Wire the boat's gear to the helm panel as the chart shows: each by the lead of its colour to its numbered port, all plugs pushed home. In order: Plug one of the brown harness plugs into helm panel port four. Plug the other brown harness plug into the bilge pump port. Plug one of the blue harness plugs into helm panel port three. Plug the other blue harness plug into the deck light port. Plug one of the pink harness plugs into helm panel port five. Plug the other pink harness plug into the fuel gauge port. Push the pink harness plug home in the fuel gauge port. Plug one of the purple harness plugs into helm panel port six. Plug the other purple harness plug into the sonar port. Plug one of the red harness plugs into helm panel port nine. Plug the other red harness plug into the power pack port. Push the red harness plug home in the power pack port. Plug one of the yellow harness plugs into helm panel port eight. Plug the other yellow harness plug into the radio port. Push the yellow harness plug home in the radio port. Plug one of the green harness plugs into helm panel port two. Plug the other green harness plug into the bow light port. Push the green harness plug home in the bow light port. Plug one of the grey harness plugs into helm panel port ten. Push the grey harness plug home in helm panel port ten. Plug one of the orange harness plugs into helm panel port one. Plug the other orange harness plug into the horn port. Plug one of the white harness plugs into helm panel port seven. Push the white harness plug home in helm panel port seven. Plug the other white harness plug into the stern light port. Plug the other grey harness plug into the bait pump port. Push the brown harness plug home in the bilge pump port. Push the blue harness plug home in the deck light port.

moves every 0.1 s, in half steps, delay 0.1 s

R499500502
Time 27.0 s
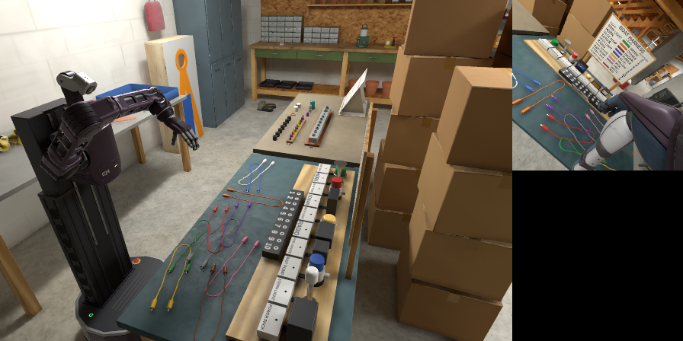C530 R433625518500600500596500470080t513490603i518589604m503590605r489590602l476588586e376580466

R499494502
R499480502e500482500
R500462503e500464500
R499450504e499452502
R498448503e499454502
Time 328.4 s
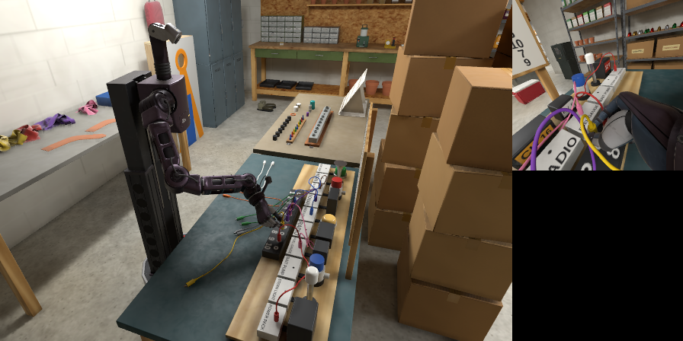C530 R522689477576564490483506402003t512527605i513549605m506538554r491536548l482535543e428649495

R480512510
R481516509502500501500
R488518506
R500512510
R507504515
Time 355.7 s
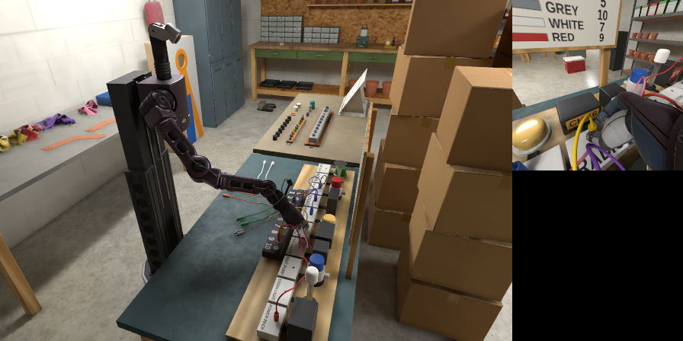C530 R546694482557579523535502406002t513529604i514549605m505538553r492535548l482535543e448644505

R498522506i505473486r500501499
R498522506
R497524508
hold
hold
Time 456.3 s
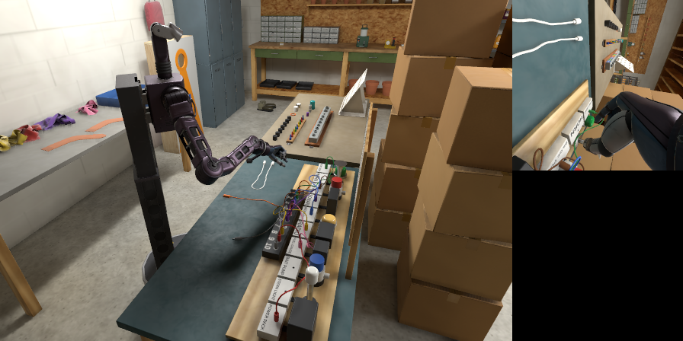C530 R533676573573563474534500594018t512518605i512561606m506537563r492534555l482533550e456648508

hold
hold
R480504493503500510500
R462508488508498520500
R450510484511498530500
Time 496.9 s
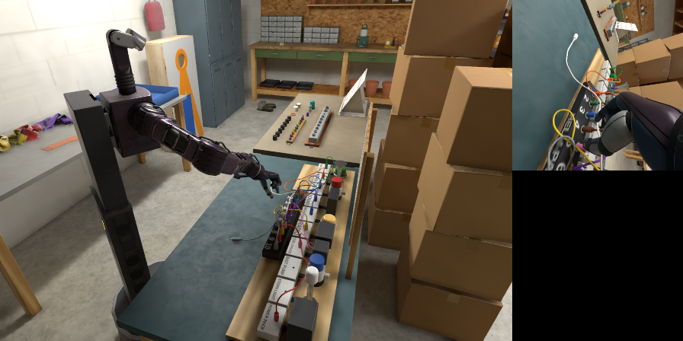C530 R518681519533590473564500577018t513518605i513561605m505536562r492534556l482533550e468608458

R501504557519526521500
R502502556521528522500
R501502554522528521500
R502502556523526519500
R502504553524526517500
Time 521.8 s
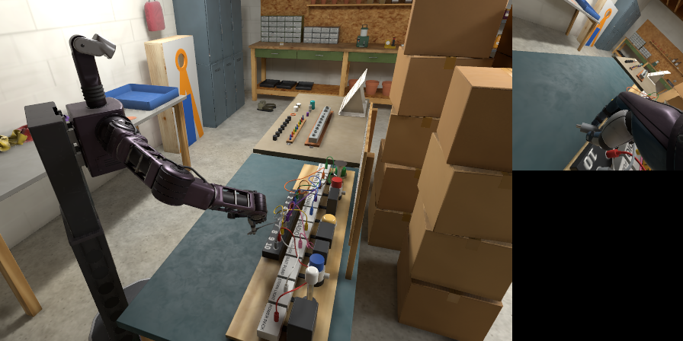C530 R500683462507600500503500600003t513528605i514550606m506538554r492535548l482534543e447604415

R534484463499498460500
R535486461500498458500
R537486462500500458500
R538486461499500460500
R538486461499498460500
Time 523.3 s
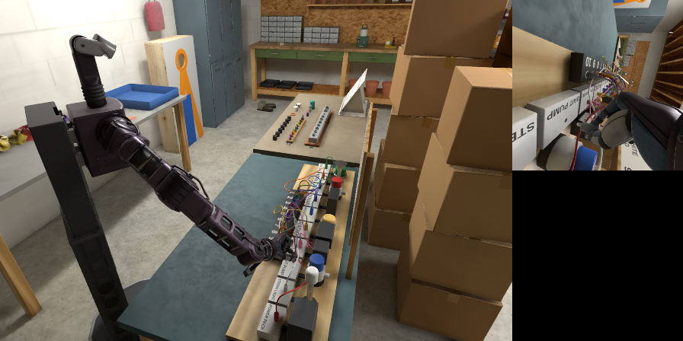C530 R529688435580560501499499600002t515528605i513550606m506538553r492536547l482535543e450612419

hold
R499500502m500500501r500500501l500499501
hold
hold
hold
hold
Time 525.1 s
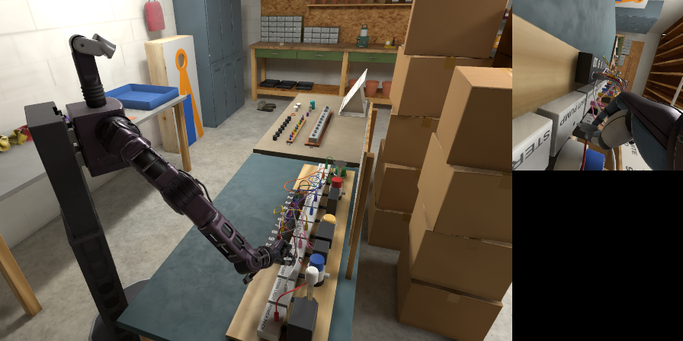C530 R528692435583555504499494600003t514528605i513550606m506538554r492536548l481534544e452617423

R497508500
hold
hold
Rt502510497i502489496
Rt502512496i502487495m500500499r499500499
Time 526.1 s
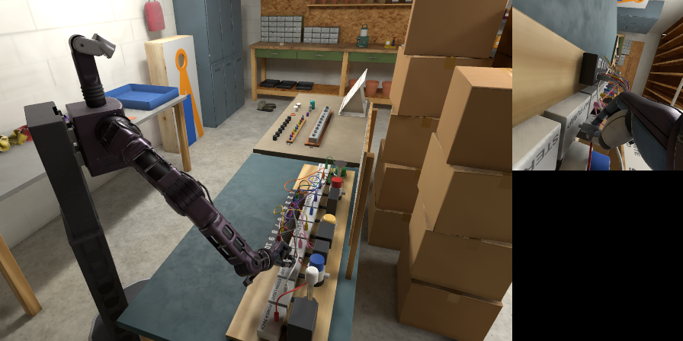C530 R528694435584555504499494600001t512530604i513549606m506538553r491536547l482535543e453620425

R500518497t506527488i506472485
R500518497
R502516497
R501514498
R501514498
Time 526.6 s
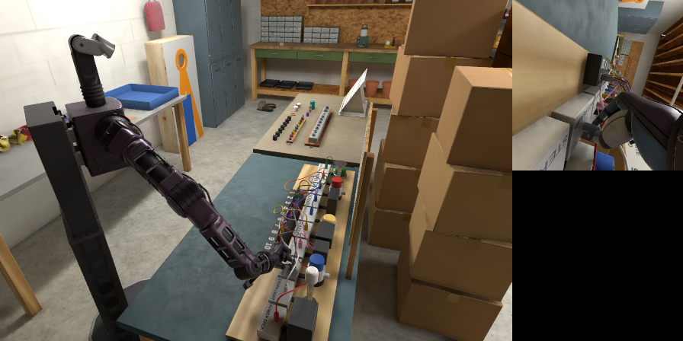C530 R528696435584554504499494600001t512531604i513550606m506538553r491536547l481536543e453623426

hold
Rt507525488
hold
Rt506519492i504477490
R502504501t502507498i501492498
R502498504t500499500i500501500
R502496504t500497500i499503500
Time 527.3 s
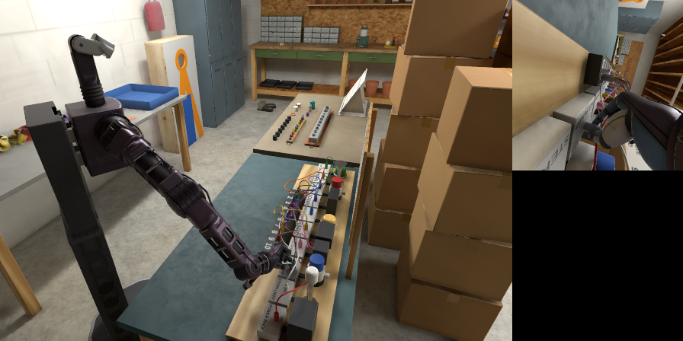C530 R528696434584555504499494600002t511530604i513553606m506538553r491536547l481536543e453622426

Rt500495500i500504500
Rt501489500i500509499m500498503r500498502l501499503
Ri500506499m500498504r501498503l501498504
Rt501494500i500503499m499499507r500499505l500499503
Rr500500504l500499504
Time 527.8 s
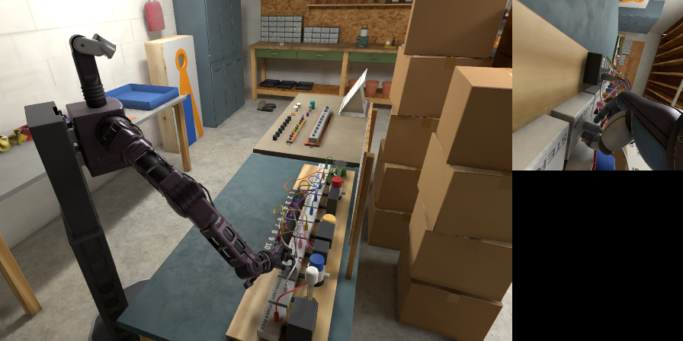C530 R529696435583555504499494600015t512520604i513560605m506536556r492534550l482534546e453621425

R489492502i500499500m500501505r500500502
R474482501m500500502r500500502l501499502
R458468500m500501502r500500502l501499502
R448458497l501500501
R440450501502500501500r500500502
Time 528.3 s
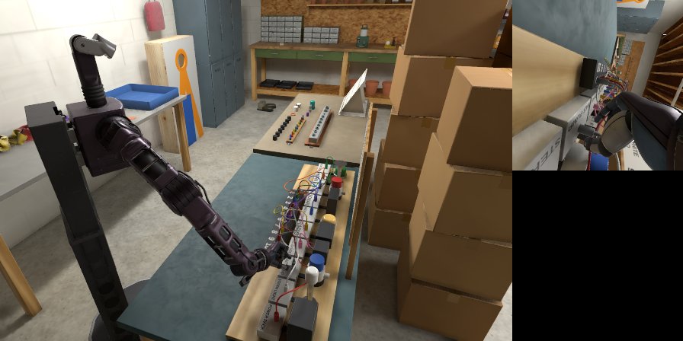C530 R523691434583555503500495600016t512519604i513560605m505536562r492534554l482533549e448612417

R437442509
R436440518500502503500
R439448528500508510500
R446464531500516517500
R459478530501524523500
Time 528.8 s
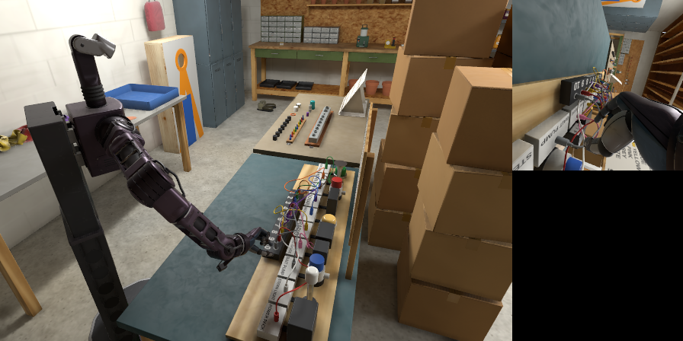C530 R507678438581559500505494600016t512519604i513560605m505537562r492534555l482533550e434596406

R470488528503528527500
R474492526505528528500
R476496527506526526500
R476498530507528527500
R477502528509528529500t500488500i500512500
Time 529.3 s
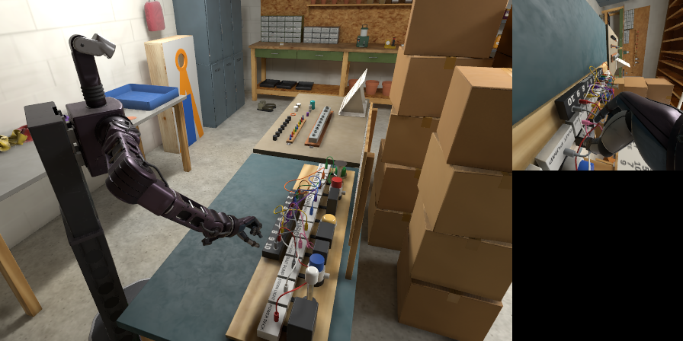C530 R499676444561577484532495595016t512519604i513560605m505537562r492534555l482533550e430592404

R481504526509528529500
R483504524510530527500i500510500
R484504523511530525500e529478521
R484504523514530525500t500498500e526480519
R485504521515530523500e527480521
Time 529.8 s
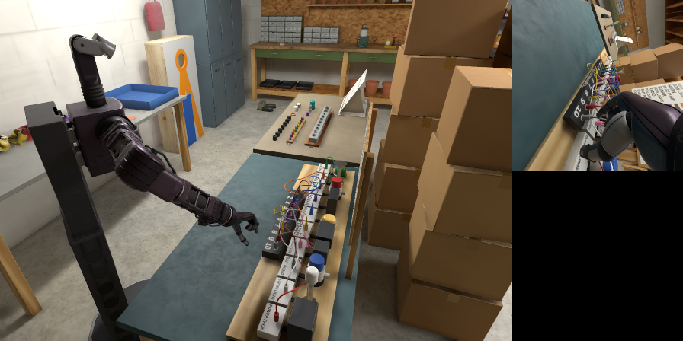C530 R494678449539590479553496585034t512507604i513572606m505537563r492534555l482533550e437586409

R485504521517530522500e530478526
R486504520517528522500e532478530
R486504520519528521500e525480523
R484506518519528521500e520488520
R484504518519528518500e516494516
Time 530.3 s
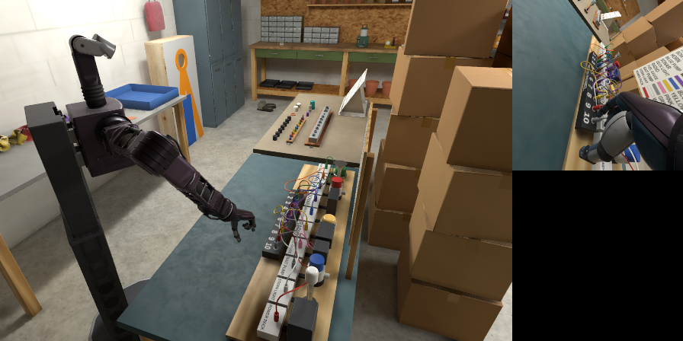C530 R490679454516598487574497567035t512506604i513572606m505537563r492534555l482533550e444581415

R484504518520528517500e509498509
R484504518523530516500e505502503
R484506516524530515500e503506500
R484506516524528515500e503508500
R483506517523528512500e501508498
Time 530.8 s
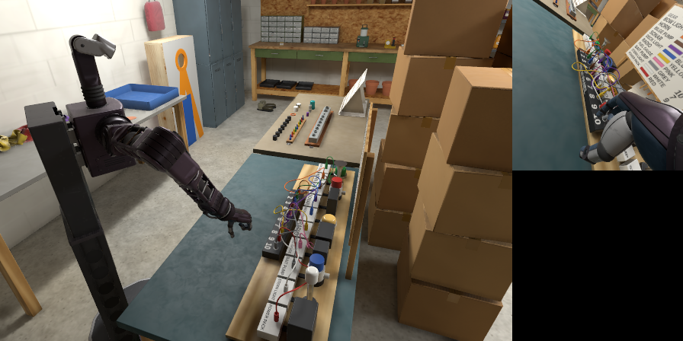C530 R486681459500600505589497545035t512506604i513572606m505537563r492534555l482533550e446581416

R483506517525528510500e500512497
R481506516526528509500e500514497
R481506516526530509500e496520492
R480508518527530507500
R482508519527528507500
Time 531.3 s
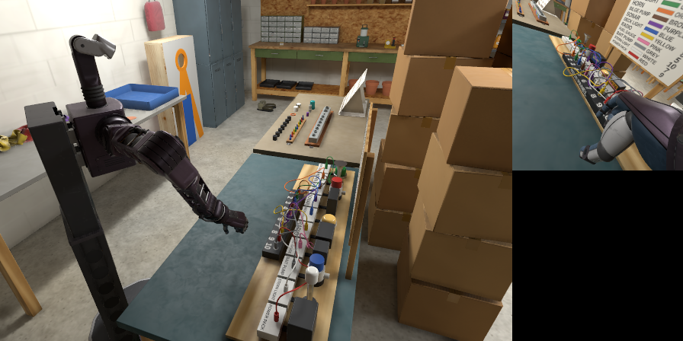C530 R481682463496596528598498520035t512506604i513572606m505537563r492534555l482533550e445585415

R479508519528528505500
R479508519528530503500
R479508519526530501500
R478508521527530500500
R478508521527528497500
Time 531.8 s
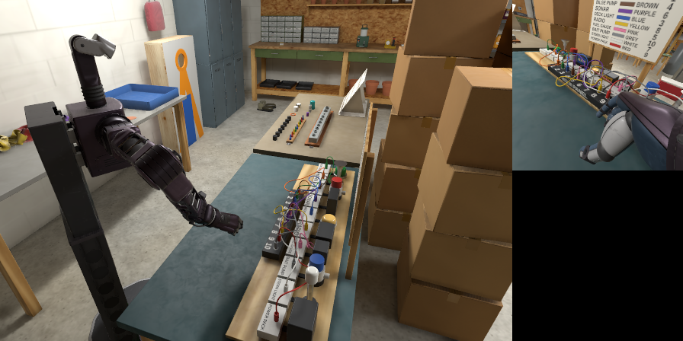C530 R476684468504586550600499494035t512506604i513572606m505537563r492534555l482533550e443593412

R475510521527528497500
R474510523527530497500
R474510523525528496500
R475510524522526493500
R478510521519522494500
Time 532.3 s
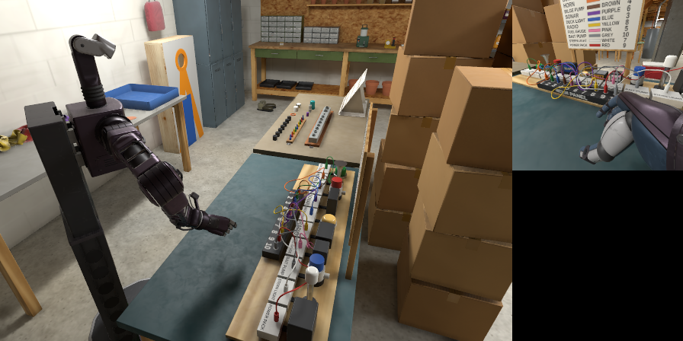C530 R471686474521572566595500469035t512506604i513572606m505537563r492534555l482533550e442606412

R479508519516518494500
R485506514511512495500
hold
hold
hold
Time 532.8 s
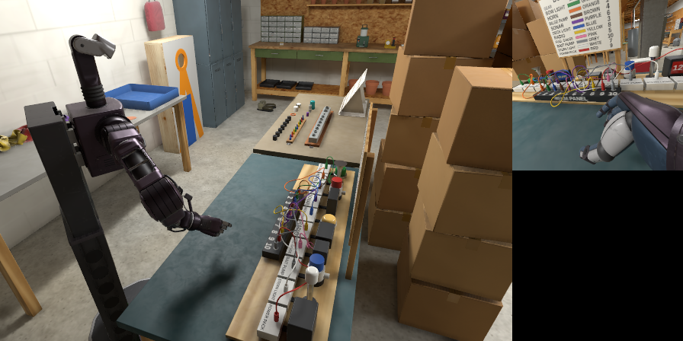C530 R467687478531564570591500459035t512506604i513572606m505537563r492534555l482533550e441613412

hold
hold
hold
R500500503
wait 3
R499482502t500512500i500489500
R499462502t501508500i501494500m500500499
R499446502t500504500i500498500m500499500
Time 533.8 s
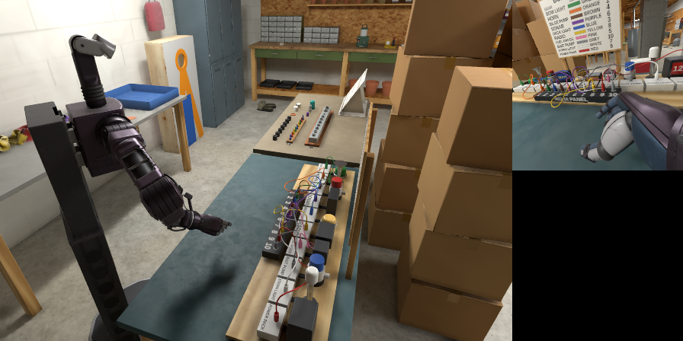C530 R468684477531565570591500459024t512514604i513565606m505537562r492534555l482533550e442610412

R500444503t500503500i500496500
R500462503t500503500
hold
Rt501508499i501491498m500501499r500500499
R499500502t501518496i502481495m500500498r500500497l500500498
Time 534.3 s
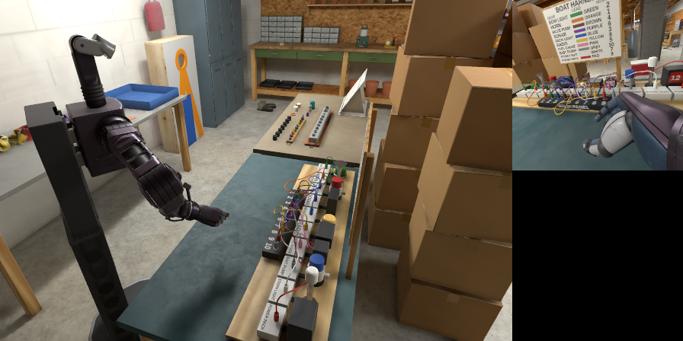C530 R468676478531564570591500459017t513518604i513560605m505536562r492534555l482533550e443603411

Rt499500500i500501500m500501500r500499500l500500501 B501500500
Rt499494501m500500501r500500501l500500501 B506504500
B515511500
B526519500
B536526500
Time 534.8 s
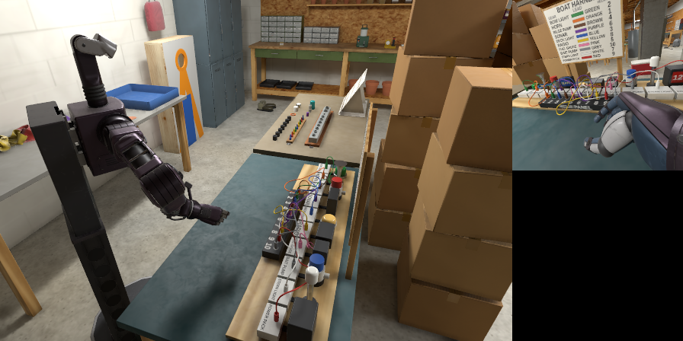C530 R469676483531564570591500459017t512518604i513560605m505536562r492534555l482533550e445603418

B545532500
B550535500
B554538500
R500500500 B554539500
B552537500
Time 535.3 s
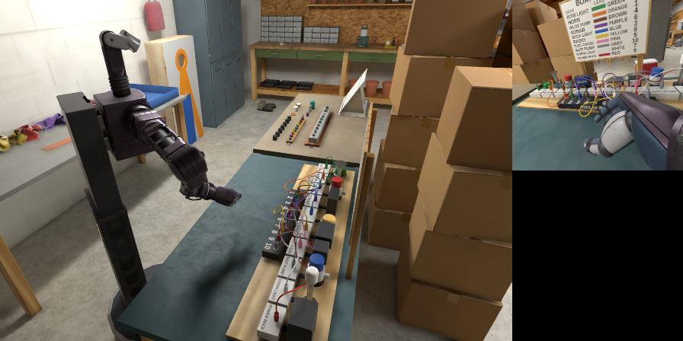C530 R480676513531564570591500459018t512518604i513560605m505536562r492534555l482533550e455603447

B548534500
B541528500
B532522500
B522515500
B511508500
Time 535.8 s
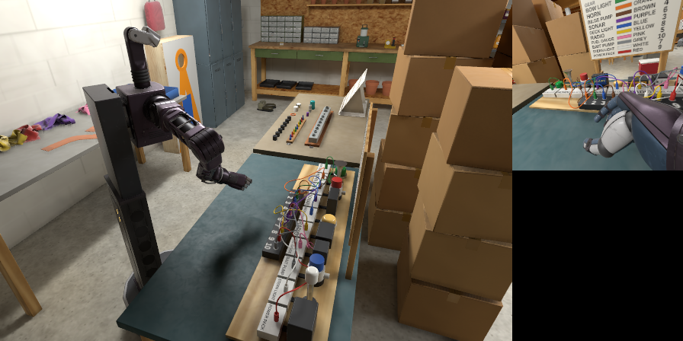C530 R489676536531565570591500459018t512518604i513560605m505536562r492534555l482533550e463603469

hold
hold
hold
hold
hold
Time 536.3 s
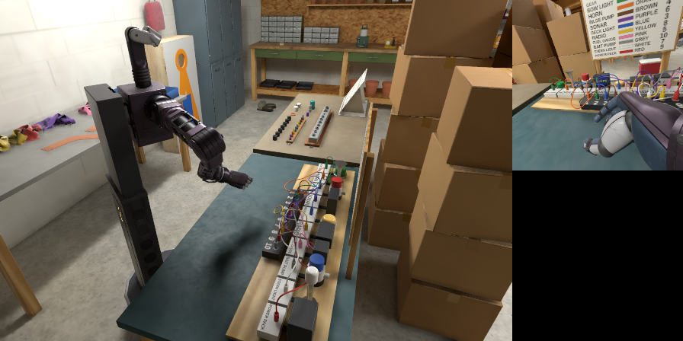C530 R489676536531564570591500459018t512518604i513560605m505536562r492534555l482533550e464603470

hold
R502498511502496497500
R508494530506486492500
R513488554508474486500
R517482576511462478500
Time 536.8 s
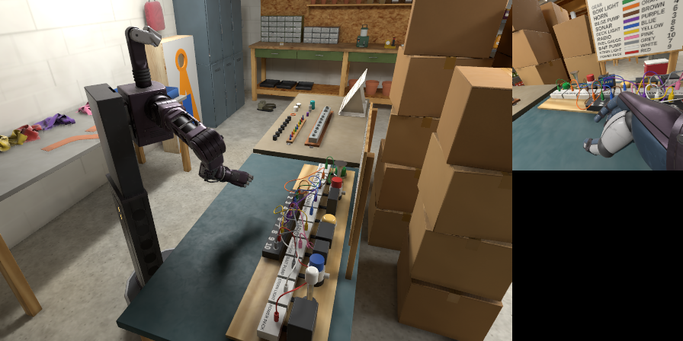C530 R490675542528560575594497467018t512518604i513560605m505536562r492534555l482533550e464605470

R517474593512450469500
R515470604509440460500
R511470609502434450500
R509474607493432441500
R512486600482432433500e507558525
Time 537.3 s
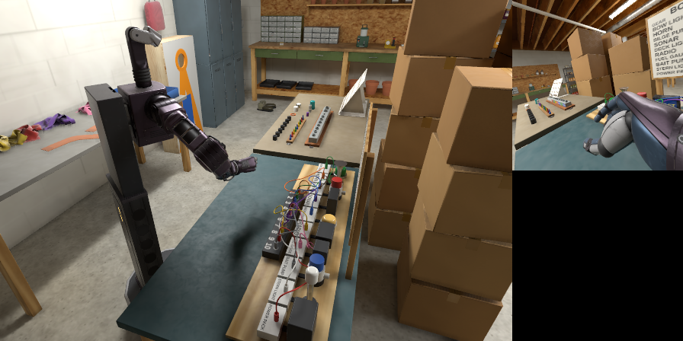C530 R493668568506551586591461517018t512518604i513561605m505536562r492534555l482533550e465616474

R523500588469438424500e508560530
R544518573456448417500e511560537
R571530555445460415500e516556543
R599538534438476419500e516552546
R626538513430492423500e517548552
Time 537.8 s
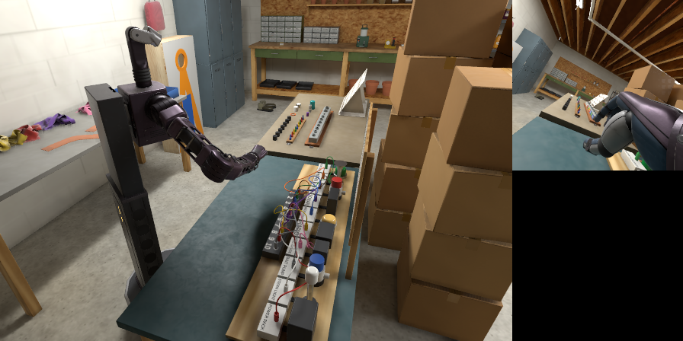C530 R508674584518576562534436569018t512518604i513561605m505536562r492534555l482533550e468631484

R643530492428506429500e516544553
R652518469428520439500e515540555
R648508451431528448500e513536554
R632496439437534458500e512530553
R611490434444536468500e510526549
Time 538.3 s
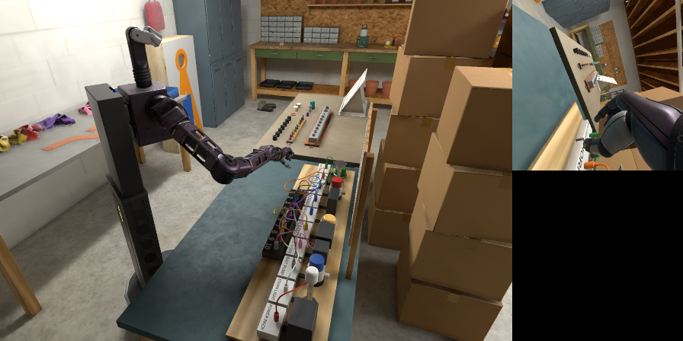C530 R549678571565576500525479594018t512518604i513561605m505536562r492534555l482533550e473640497

R588486435453536476500e509520543
R565486440463532483500e507516535
R544486453471526489500e506510526
R525490469480518493500e503508520
R510494485491510496500
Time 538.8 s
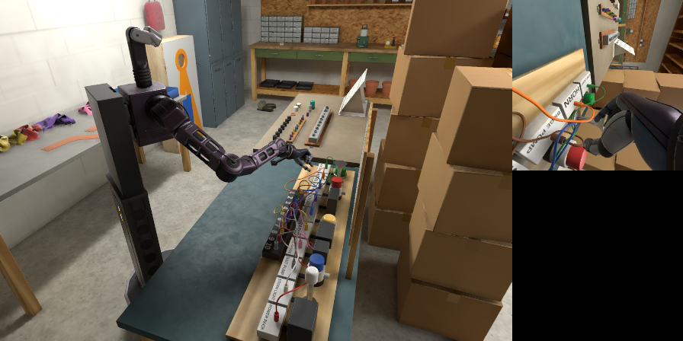C530 R562675559568565468544499590018t512518604i513561605m505536562r492534555l482533550e475644505

hold
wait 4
R497498500
hold
R497496500
hold
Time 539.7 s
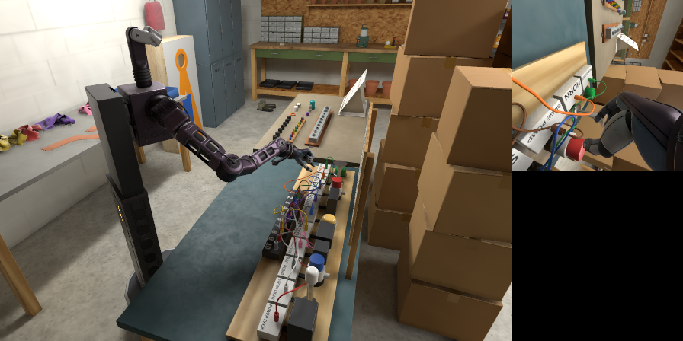C530 R562675558568565466545500589018t512518604i513561605m505536562r492534555l482533550e475644506

R497498500
hold
R500504497t501503500i500498500
R504514488498500499500t501508499i500493499m500500499r500500499l500500499
R508524481t501503500i500498500m500501500r500499500l500499500
R510532480t500508498i500493498m500500499r500500499l500500499
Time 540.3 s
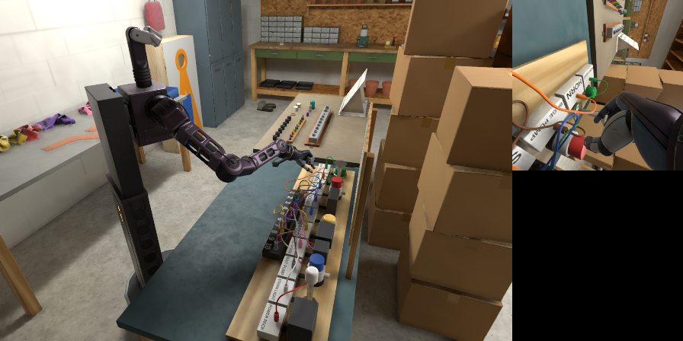C530 R563678555568564465545500589011t513523604i513556605m505537562r492534555l482533550e474644505

R506540485t500501500i500498500m500500501r500500501l501500500
R501546491t500507498i500493498m500500499r500501499l500500499
R501544498t499496501i499503501m500500501r500500501l500500501
R508538503
R514530505
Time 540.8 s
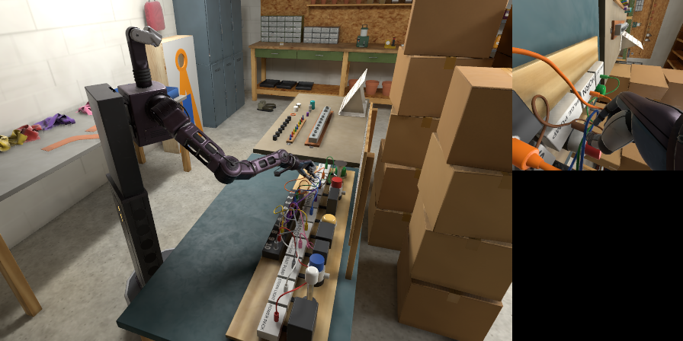C530 R565689553568564465545500589009t512524604i513555605m505537562r492534555l482533550e473647508

R518522503t500498501
R522516501
R521514498
R518510496i500501500
R512506496
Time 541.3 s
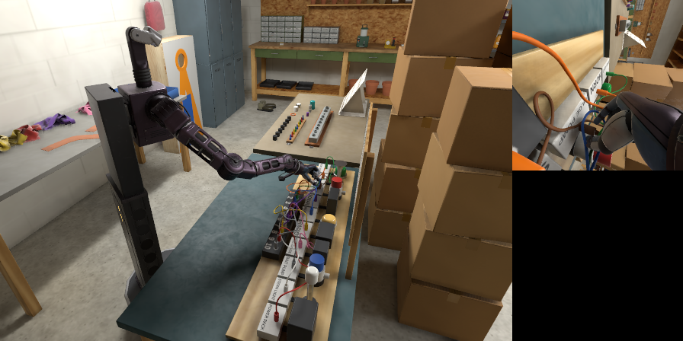C530 R570693553568564465545500589012t512522605i512556605m505537563r492534556l482533550e476647514

R508502499t500507500i500496501
R504502498
Ri500495500
Rt500506499i501492499
Rt500501500i501493500
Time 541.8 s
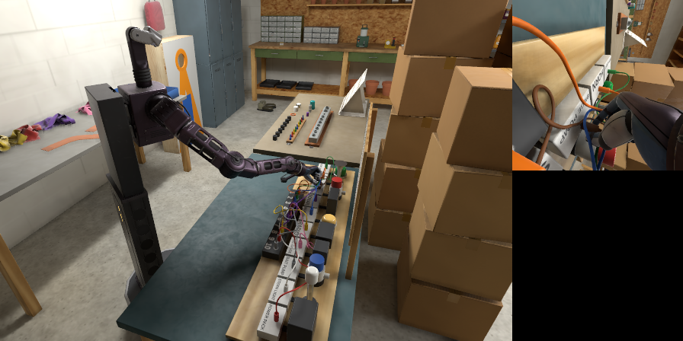C530 R572694552568564465545500589004t513528605i513551606m505537563r492534556l482533550e476646515

Rt500505498i501494498
Rt501513496i502487495m500500498r500500498l500500498
Rt502520493i504481492m500500497l501500498
Rt502520493r500500497
Ri500481492m500500497l501500498
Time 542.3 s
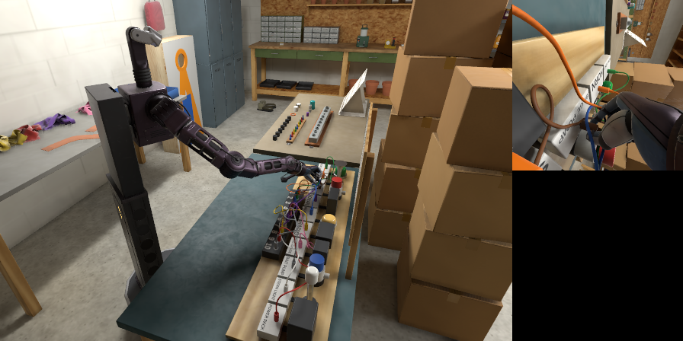C530 R572693553569564466545499589000t514530605i524549606m505537560r492534554l482533549e477646516

Ri492483493m500500497r500500498
Rr500500498l500500498
Rm500500497r500500498l500500498
Ri501481492r500500498
hold
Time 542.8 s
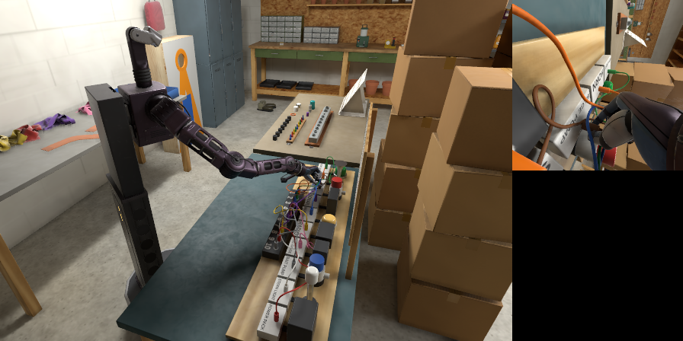C530 R572694552568564465545500589001t511530604i514550606m505537556r492534551l482533546e476646515

R499496502t504520493i503479492m500500498r500500498l500501498
R499494502
R499488504
R500484503500500500500t504521492i504479491m500501498r500501499l500501499
R499482502
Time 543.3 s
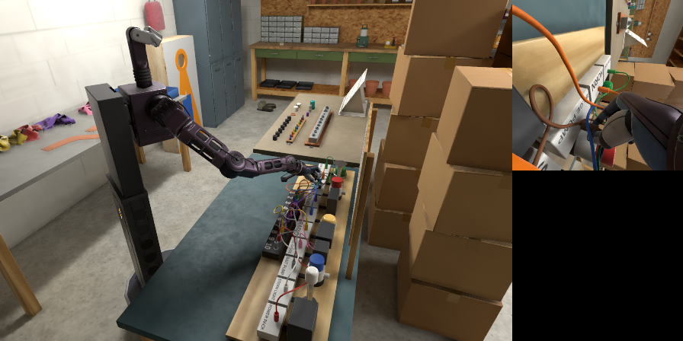C530 R572693553568564465545500589001t511529605i513549606m505537554r492534549l482534544e477646515

R496486502
R496490502
R497490500r500501499
R497488500
R497488500
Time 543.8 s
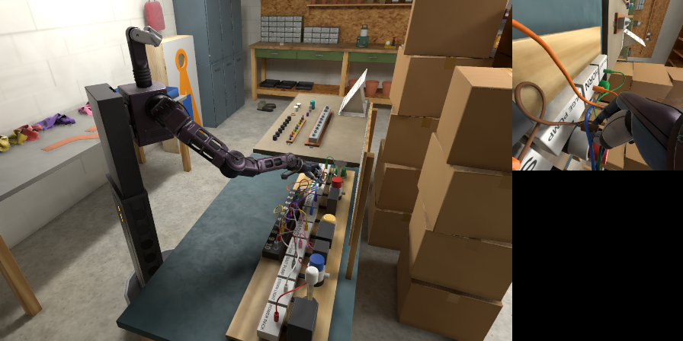C530 R572690553568564465545500589001t510529605i514549606m505538552r492535547l482535543e477645514

R497488500
R497490500
R499490502
hold
hold
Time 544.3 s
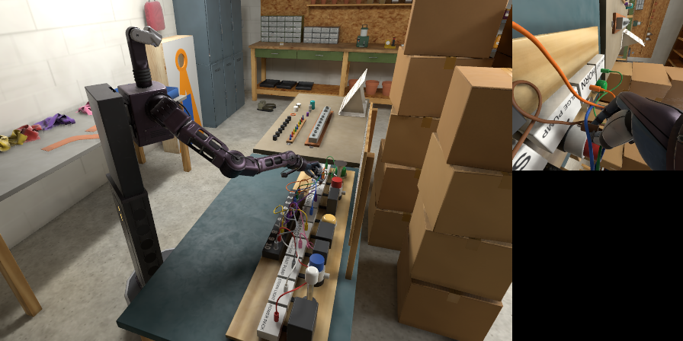C530 R572688553568564465545500589001t510529605i514549606m505538552r492535547l482535543e477644513

hold
hold
R498508496504500501500
R499518492506500502500
R500520490504500501500
R498516496
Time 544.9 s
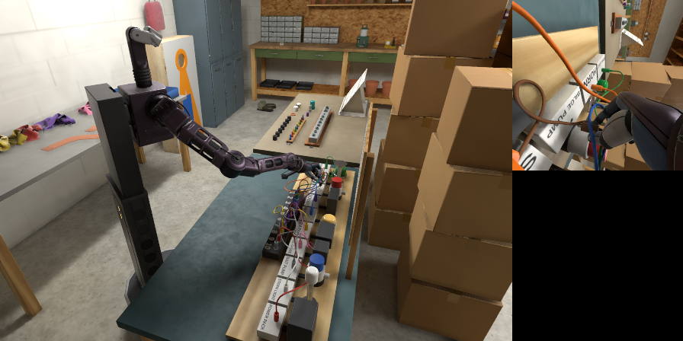C530 R573691552568566467545498589001t510529605i514549606m505538552r492535547l482535543e477644513

R494510505
R492504514500500500500
R490498520
R490496525
R485498531
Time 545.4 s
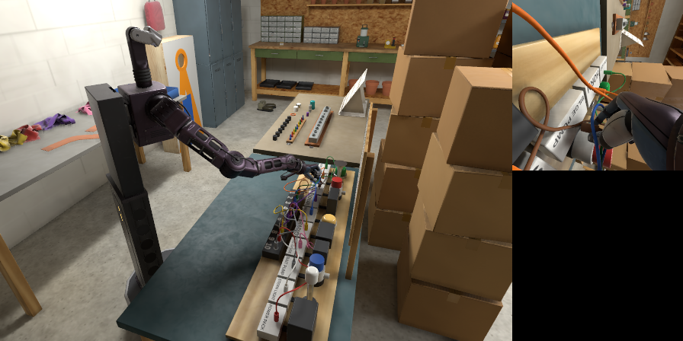C530 R571692555568566467545498589001t510529605i514549606m505538552r492535547l482535543e477646515

R484498536
R485498538
R487498535
R490498532
R492498529
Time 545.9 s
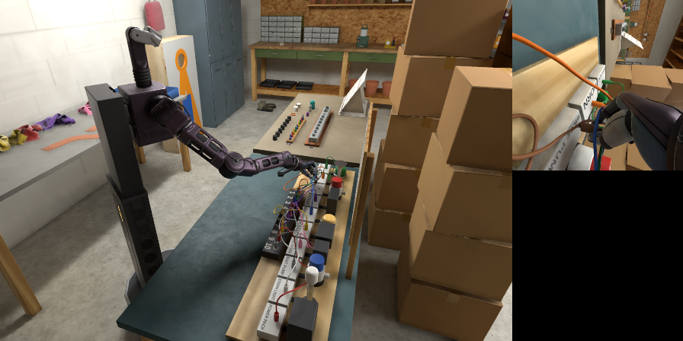C530 R568692563568566467545498589001t509529605i514549606m505538552r492535547l482535543e475649519

R495498521
R497498510
R502496494
R506494477
R511490464
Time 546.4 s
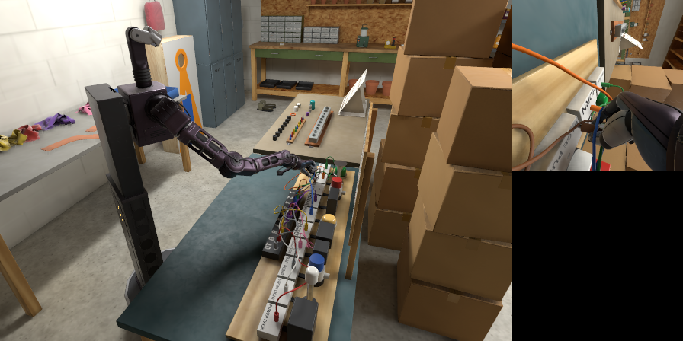C530 R569692563568566468545498589001t509529605i514549606m505538552r492535547l482535543e476649519

R512488455
R510488455
R507490463
R505492476
hold
